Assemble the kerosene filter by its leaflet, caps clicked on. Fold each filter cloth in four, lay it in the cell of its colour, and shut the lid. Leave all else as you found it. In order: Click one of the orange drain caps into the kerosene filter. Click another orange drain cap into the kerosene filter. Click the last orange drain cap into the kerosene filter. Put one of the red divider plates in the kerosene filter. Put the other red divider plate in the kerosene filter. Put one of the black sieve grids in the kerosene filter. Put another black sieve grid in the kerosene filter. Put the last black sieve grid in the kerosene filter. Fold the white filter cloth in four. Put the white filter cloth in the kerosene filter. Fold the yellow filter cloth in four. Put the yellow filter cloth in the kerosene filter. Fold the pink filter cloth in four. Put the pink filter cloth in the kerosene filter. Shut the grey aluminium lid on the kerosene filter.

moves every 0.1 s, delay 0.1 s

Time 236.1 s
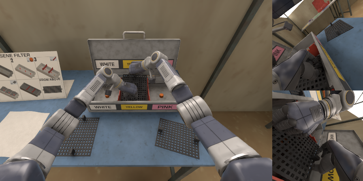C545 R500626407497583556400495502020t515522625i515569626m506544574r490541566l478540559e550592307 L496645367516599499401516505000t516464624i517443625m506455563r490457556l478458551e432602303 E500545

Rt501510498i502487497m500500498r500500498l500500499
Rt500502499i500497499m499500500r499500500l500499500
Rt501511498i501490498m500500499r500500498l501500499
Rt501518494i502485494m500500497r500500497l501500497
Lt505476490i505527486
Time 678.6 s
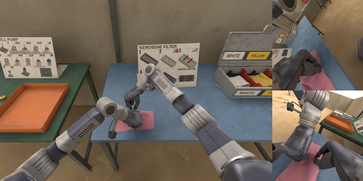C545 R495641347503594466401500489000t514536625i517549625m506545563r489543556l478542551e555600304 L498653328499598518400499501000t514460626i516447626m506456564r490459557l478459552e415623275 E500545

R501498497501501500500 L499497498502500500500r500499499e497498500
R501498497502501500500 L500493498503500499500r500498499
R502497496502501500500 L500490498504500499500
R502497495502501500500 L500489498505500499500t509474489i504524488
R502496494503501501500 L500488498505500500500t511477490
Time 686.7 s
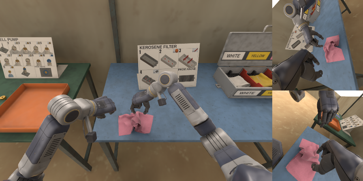C545 R505636340499600491401500511024t515520624i515574625m506543574r490540566l479539560e573615287 L465623328486595529417504445009t515471624i515436626m506457574r490459566l479461560e408625261 E500545

R509504496503503499500 L482494504498490493500
R509504496502503500500 L482494505498490492500
R510504495502503500500 L482494505498490492500
R510504495502503499500 L482494505498490493500
R509504495502503500500 L482494504497490493500e495499497
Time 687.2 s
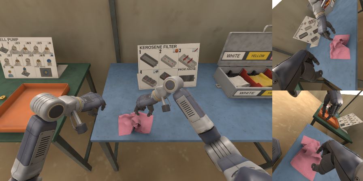C545 R510638338499600496401500517024t515520624i515574625m506543574r490540566l479539560e576619281 L455620331495597523430513429009t515471624i515436626m506457574r490459566l479461560e408627257 E500545

R509504496503503500500 L481494504497490492500e495498497
R508507496502503500500 L481494505498490493500
R506512496501502499500 L480494505498490494500
R504515496501502499500e502506490 L481494505498491495500
R502515497 L483495505498492496500
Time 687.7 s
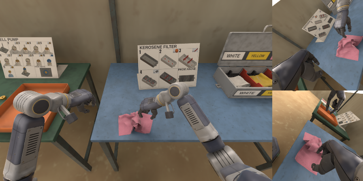C545 R514643336500600500402500522024t515520624i515574625m506543574r490540566l479539560e577624275 L445617334504598518447517417009t515471624i515436626m506457574r490459566l479461560e406626256 E500545

R501512498 L488496503498494497500
R501508498 L492497502499496498500
R501504499 L496499501500498499500
L499499499500499500500
hold
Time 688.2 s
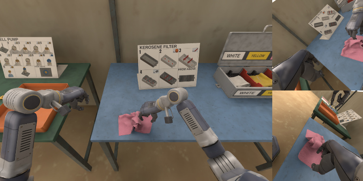C545 R515648336500600500403500523024t515520624i515574625m506543574r490540566l479539560e577626271 L439615337508598516457518412009t515471624i515436626m506457574r490459566l479461560e405625257 E500545

hold
hold
R501501499500502501500t500506500i500496500
R501502499500503501500
R501504499500502500500i500496500
R501505499t500503500r500500499
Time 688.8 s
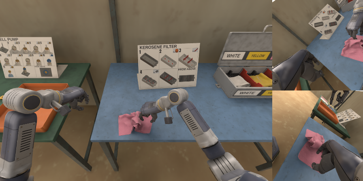C545 R515649336500600500403500526018t515524624i515571625m506543574r490540566l479539560e577626270 L439615336507599516457517411009t515471624i515436626m506457574r490459566l479461560e405625257 E500545

R500506499t501510498i501490498m500500498r500500498l500500498
R500506499t500502500i500498500m499500500r500500499l500499500
R501505499t500497500m500500501r500500501l500500501
R501504499i499504501r500500501l500500501
R500503499
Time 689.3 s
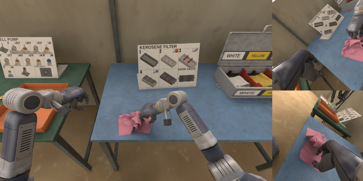C545 R515652336500600500403500526011t515529624i516567625m506543574r490540566l479539559e576627269 L439615336507599516457517411009t515471624i515436626m506457574r490459566l479461560e405625257 E500545

hold
hold
R500501499t500503500i500496500
R499501500t500504500
Ri500495500
R498501499t500504500i500495500
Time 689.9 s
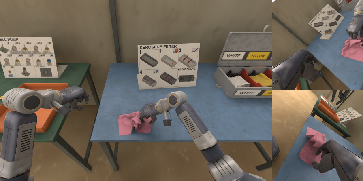C545 R515653336500600500403500526012t515527624i515566625m506543575r490540566l479539560e576627269 L439615336507598516457517411009t515471624i515436626m506457574r490459566l479461560e405625257 E500545

R498501499t500504500i500495500
R498501500i500495500
R498501500t500504500i501494500
R498501500t500505500i501494500
R498501500t500506500i501493500
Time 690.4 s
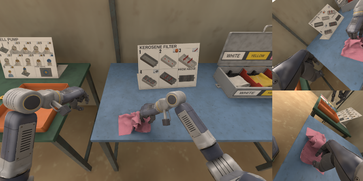C545 R514653336500600500403500526007t515530625i515560626m506543575r490540566l479539560e576627270 L439615337507599516457517411009t515471624i515436626m506457574r490459566l479461560e405625257 E500545

R498502499t500501499i501493499
R498502499i501492498
R498501499t500499500i501493498
hold
Rt501500500
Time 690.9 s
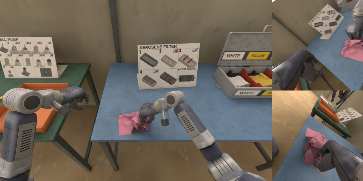C545 R513653336500600500403500526001t514531624i517550625m506543575r490540566l479539560e575627270 L439615336507599516457517411009t515471624i515436626m506457574r490459566l479461560e405625257 E500545

Rt501503500i500502501
Rt502511498i501494498m500500498r500500499l500500499
Rt502519495i502486494m500500497r500500497l501500497
Rt503523492i504479490m500500497
Rt502523491i502479489m500500497r500500497l501501497
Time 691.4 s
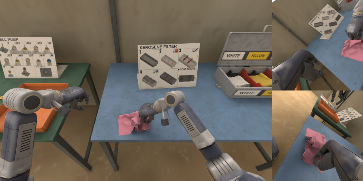C545 R513653336500600500403500526000t515534624i519548625m506543573r490540565l479539558e575627270 L439615336507599516457517411009t515471624i515436626m506457574r490459566l479461560e405625257 E500545

Rt504519493m500500497r500500497l501500497
Rm500500497l500500498
Rt507519493m500500497r500500497l500500498
Ri503483491m500500497l500500498
R500499500m500500497r500501497l500501498
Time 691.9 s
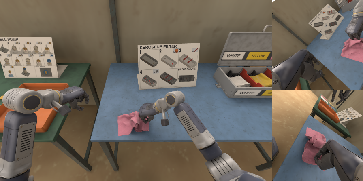C545 R513653336500600500403500526000t510540623i518544623m507543568r490540560l479539554e575627270 L439615336507599516457517411009t515471624i515436626m506457574r490459566l479461560e405625257 E500545

R501496500m500500497l500501498
R501492499r500501498
R502489499m500501498r500501498l500501499
R502487499l500501499
R501488499m500501499r500501499l500501499
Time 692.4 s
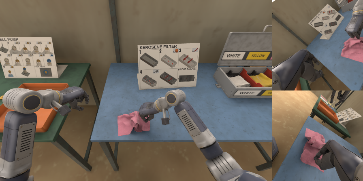C545 R513650336500600500403500526000t510540623i518544623m507544564r490541557l478541552e576626271 L439615336507599516457517411009t515471624i515436626m506457574r490459566l479461560e405625257 E500545

R501491499m500501499r499502499
R501494499i503485492
Rt507516495i502488494m500501499r500501499l500501499
Rt506506499i501498499m500501497r500501498l500501498
Rt505500500i501503501m500500499r500501499l500500499
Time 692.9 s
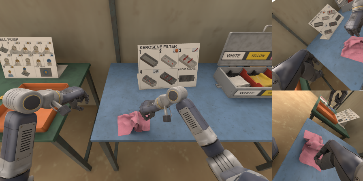C545 R514646336500600500403500526000t510540623i518545623m506545562r490543556l478542551e577625272 L439615336507599516457517411009t515471624i515436626m506457574r490459566l479461560e405625257 E500545

Rm500499503r500499502l501499502
Rm500498505r500499504l501498504
Rm500499505r500499504 Lt500504501i500494501m500500504
Rr500499503l501499503 Lt500517502i501482502m499495522
Rm500500502 Lt500531501i503471501m498472543
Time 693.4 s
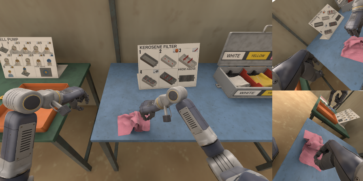C545 R514646336500600500403500526000t512539623i519548625m506544565r490542558l478541553e577625272 L439615336507599516457517411011t515471624i515434626m506457575r490459566l479461560e405625257 E500545

Lt501532499i507468498m498452544
Lt500525497m500445526
Rm500500501 Li505488497m502467507
Lm502482500
Rr500500501
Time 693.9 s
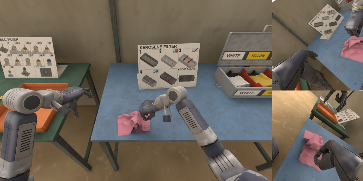C545 R514646336500600500403500526000t512539623i519548625m506544568r490542560l479540554e577625272 L439615336507599516457517411096t515510624i522396625m505401626r490459566l479461560e405625257 E500545

hold
hold
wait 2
R501499500t502500500i500501500 L503500499t500489501i500511501m500506499
R502498500500499500500t502493501i499509502m500500502r500499502l500500502 L506501498500499500500t500484501i500516501m500512499
R503498501500498500500t502482501i498523502m500499505r500500502l500499504 L511502496500498500500t500486501i500514501m500511500
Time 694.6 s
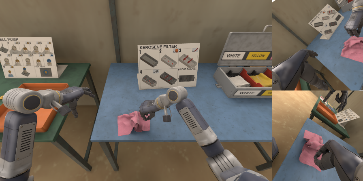C545 R514646336500600500403500526000t512538623i519549625m506544568r490542561l479540555e577625272 L440615336507599516457517411096t515509624i523397625m506395625r490459566l479461560e405625257 E500545

R504497503500496500500t501479501i497526501m500500505r500500502l500499504 L516504494500497500500t500488500i500512500m500513500
R505496504500495500500i498520499m500500504r500500502 L521506493500497500500t500487500i500512500m500512500
R507495505500494500500r500500502 L525506492500496500500t500487500i500511500m500512500
R507495505500494500500t501498500i499503499r500500502l500500501 L528507492499496500500t500489500i500512500m500512500
R507495505500494500500i499500500 L528507492499496500500t500491500i500512500m500512500
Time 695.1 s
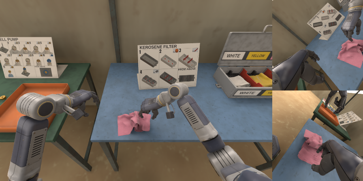C545 R516645338500600500402500519029t514517624i516577626m506544574r490541564l479539559e578623276 L449618334507599516462517409053t515486625i523420625m506416625r490459566l479461560e410628256 E500545

R507495505500494500500r500499501 L528507491500495500500t500491500i500505500m500512500e511504501
R507495506500493500500r500499501 L528507491500495500500t500498500i500505500m500505500
R507495506500493500500 L528507491500496500500t500497500m500505500
R507495505500494500500 L528508491499496501500m500501500
R507495505500494500500 L528508491499496501500t501491498i500504499m500504499r500500498l500500498
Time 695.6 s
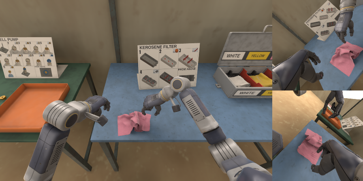C545 R520642342500600500400500506029t515516624i515577626m506544574r490540566l478539560e579618281 L464622329505599515470516406030t515477625i523432625m506430625r490459566l479461560e417631256 E500545

R507494506501493500500 L528508491500496500500t500497500i500501500m500501500r500501500l500500499
R507495505500493500500 L528507492500495500500t500501500i500499500m500501500l500500501
R507495505500494500500 L528507491500495500500t500503501r500500501l500500501
R507495506500494500500 L528508491499496500500
R506495505500494500500 L528508492499496500500e508497515
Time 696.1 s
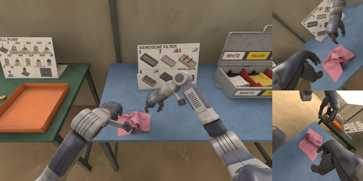C545 R524639345500600500400500494029t515516624i515577626m506544574r490540566l478539560e580614285 L479626324503599515478515404025t515473624i523433625m506432625r490460566l479461560e424633260 E500545

R506495505500494500500 L527508493500495500500e508497516
R506496505499494500500 L526509494500495500500
R505497505498495499500 L525513496500496500500
R505498504498497499500 L525515498500496500500
R504499504497497499500 L524517499500496500500
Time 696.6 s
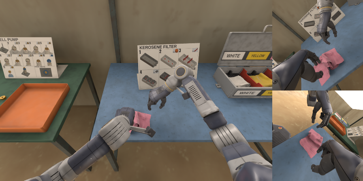C545 R527638348500600498401500483029t515516624i515577626m506544574r490540566l478539560e580609290 L494632321502599514487514402026t515474625i523432625m506432625r490460566l479461560e430632267 E500545

R504499504497497499500 L524517500500495500500
R504499504497497499500 L523516501500495499500
R504500503497498499500 L522515500500496499500
R503499503497498499500 L519513500500497500500
R502499502498498500500 L515511500500497500500e509496510
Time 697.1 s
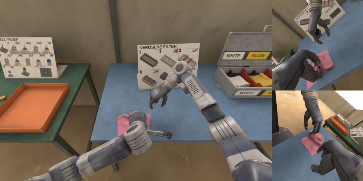C545 R530637351502600492402500478029t515516624i515577626m506544574r490540566l478539560e578604294 L507641321501599514495514401026t515474625i523432625m506432625r490460566l479461560e437631272 E500545

R501499501499498500500 L510507500
L506504499500499500500
hold
hold
hold
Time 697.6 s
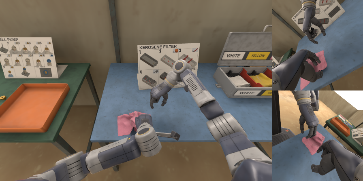C545 R530637351502599490403500475029t515516624i515577626m506544574r490540566l478539560e577602296 L512645321500599514498514401026t515474625i523432625m506432625r490460566l479461560e441630275 E500545

hold
L499501500
L499502500
L499505500
L499508500
L499510501
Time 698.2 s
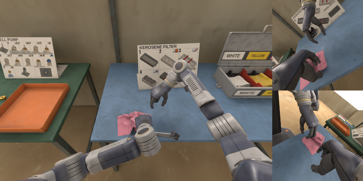C545 R530637351502599490403500475029t515516624i515577626m506544574r490540566l478539560e577603296 L512646321500599514498514401026t515474625i523432625m506432625r490460566l479461560e440630274 E500545

L499511502
L499511501
L498509500
L498506501
L499503501
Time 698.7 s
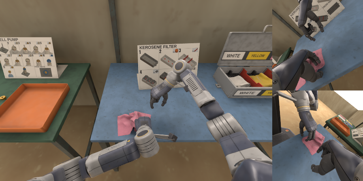C545 R530637351502599490403500475029t515516624i515577626m506544574r490540566l478539560e577603296 L511652322500599513498513401026t515474625i523432625m506432625r490460566l479461560e439632271 E500545

R500500500
hold
hold
hold
L499502501t500494499i500504500m500503500
L499501502t500493500m500504500
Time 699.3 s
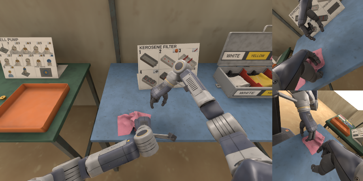C545 R531638352502599490403500475029t515516624i515577626m506544574r490540566l478539560e577602297 L511652323500599513498513401027t515474625i523432625m506432625r490460566l479461560e439632271 E500545

L499501503t500494500i500505500m500504500
L500500503t500496500i500505500m500504500
L500501502t500495500i500505500m500504500
L500501502t500495500i500505500m500504500
L499501502t500495500i500505500m500504500
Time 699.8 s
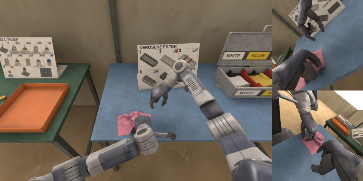C545 R531637352502599490403500475029t515516624i515577626m506544574r490540566l478539560e577602296 L511653324500599513498513401013t515467625i523440625m506439625r490460566l479461560e439631272 E500545

L499501502t500495500i500505500m500504500
R499499499 L499501502t500495500i500505500m500504500
L500501502t500495500i500505500m500505500
L500501501t500494500i500506500m500505500
Lt500492499i500506499m500505500
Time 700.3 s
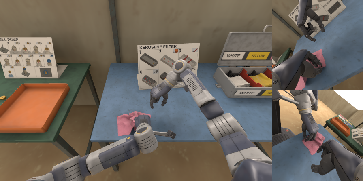C545 R530637352502599490403500475029t515516624i515577626m506544574r490540566l478539560e577602296 L511653326500599514498514401001t515462625i524446626m506444625r490460566l479461560e439631272 E500545

Li500506498m500506499
Lt500496499i499504499m500507499
Lt500494498m500503498
Lt501487496i497506498m500506497r500500499l500500499
Lt502480493i497510496m499509495r500500497l501500497
L499502499t502476491i497512495m499511494
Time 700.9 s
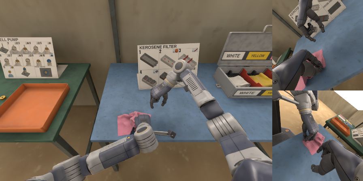C545 R530637352502599490403500475029t515516624i515577626m506544574r490540566l478539560e577602296 L512652326500599514498514401000t515462626i524449626m507446627r490460566l479461559e439631273 E500545

Lr500500497l501499497
Li496511496r500500497
Ll500500498
Lr500500497l500500498
Ll500500498
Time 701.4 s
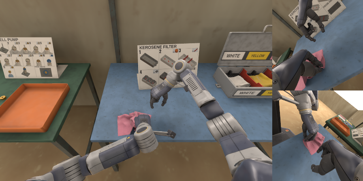C545 R530637352502599490403500475029t515516624i515577626m506544574r490540566l478539560e577602296 L511652326500599514498514401000t515461626i526450626m507447626r491460561l479460555e439631273 E500545

Lr500500497l500499498
Lr499499498l500499498
Lr499499498
L499502499500500500500l500499498
Lr500499499
L500501499
L500499499r500498499
L500496499
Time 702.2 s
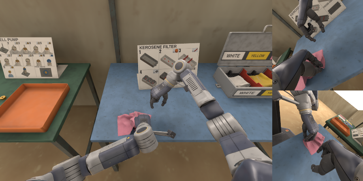C545 R530637352502599490403500475029t515516624i515577626m506544574r490540566l478539560e577602297 L512652326500599514498514401000t515461626i526450626m507447626r490459557l478458551e439631273 E500545

L501493499
L502489499
L502487500e502494511
L502487500e502494512
L502488499
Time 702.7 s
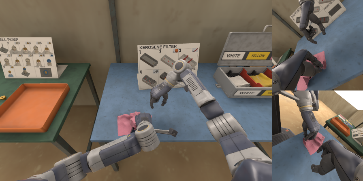C545 R530637352502599490403500475029t515516624i515577626m506544574r490540566l478539560e577602296 L512648326500599514498514401000t514461626i525451625m507447626r490457556l478458551e440630275 E500545

L501489499
L501492500
L501494500
hold
L499498499
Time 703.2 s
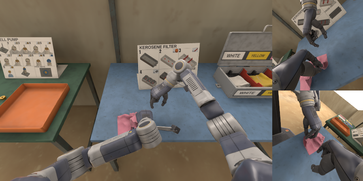C545 R530637352502599490403500475029t515516624i515577626m506544574r490540566l478539560e577602296 L513643326500599514498514401000t514461626i525451625m507447626r490457556l478458551e442628279 E500545

L499499499
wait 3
Rt500497501i501505501m499500505
Rt500488501i503514501m499502522
Rt500478500i505523499m499525543
Rt500476498i506522498m500557543
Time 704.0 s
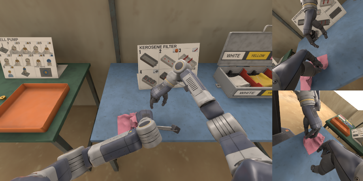C545 R530637352502599490403500475036t515512625i516583627m506543583r490540566l478539560e577602296 L513643326500599514498514401000t514461626i525451625m507447626r490457556l478458551e442628279 E500545

Ri506514498m501558526
Rm501533506
Rm501514499
hold
hold
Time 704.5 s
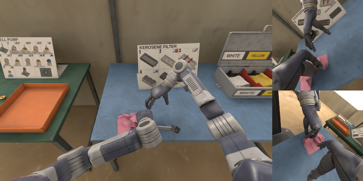C545 R530637352502599490403500475096t515489623i524605624m506602625r490540566l478539560e577602296 L513643326500599514498514401000t514461626i525451625m507447626r490457556l478458551e442628279 E500545

hold
R499500499500501500500t500508501i500495501m500494500
R499500498t500511501i500488501m500487500
R498500497500502500500t500514501i500489500m500488500 L500500499501501500500
R497501497501504500500t500512500i500493499m500488500 L500500498
R496502496501506500500t500511500i500492499m500488500e505505494 L499500498501501500500
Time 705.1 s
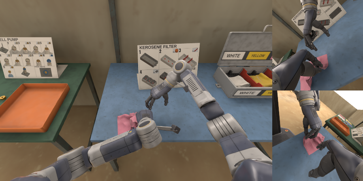C545 R530638351502599490403500477079t515500624i524593626m506595625r490540566l478539560e577603296 L513643326500599514498514401000t514461626i525451625m507447626r490457556l478458551e442628279 E500545

R495503495501506500500t500512500i500489500m500488500 L499500498501502500500
R494503495502506501500t500511500i500489500m500488500 L500500498501502500500
R494503495502507501500t500504500i500490500m500495500 L500500498501502499500
R494503495502507500500t500502500i500495500m500495500 L500500498501502499500
R494503495501507500500t500502500i500496500 L499500498501502500500
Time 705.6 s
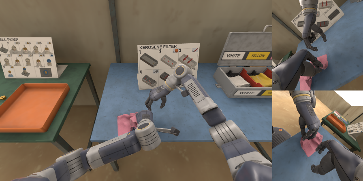C545 R527639349500600493401499489048t515516625i524579626m506578625r490540566l478539560e579608291 L514644326501599516495516401000t514461626i525451625m507447626r490457556l478458551e440629278 E500545

R495503496501507501500t501500500i500499500m500499500 L499500498501502500500
R495503496502506501500t501506499i500495499m500497499r500500499l501500499 L500500498501503500500
R494503495502506501500t500502500i500498500m500499500r499500500l501500500 L500501498502503500500
R494503495501507500500t500508499i500496499m500496499r500500499l500500499
R494504495501507500500t500499500i500502500m500501500r500500501l500500501 L499500498501502500500
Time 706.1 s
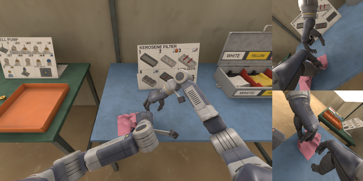C545 R524641348498600495400498501039t515519624i524573625m506574625r490540566l479539559e580613286 L514644325502598518490518402000t514461626i525451625m507447626r490457556l478458551e439629276 E500545

R494505494502507501500t500498500 L500500498501502500500
R495507494502507501500m500502501 L500500498501502500500
R495509494502506500500 L500500498
R494509494501506500500 L500500498501501500500
R494509495501506501500 L500501498501501500500
